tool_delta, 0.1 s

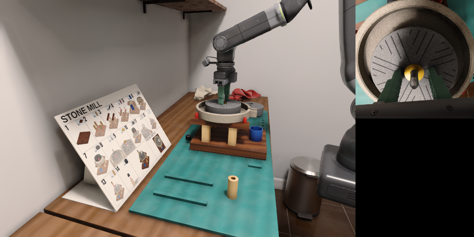R 181 257 892, 0 100 0, 56 0 83, 42. Camera 1258, -1 35 94, 100 2 0

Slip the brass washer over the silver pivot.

R500500498500500500501
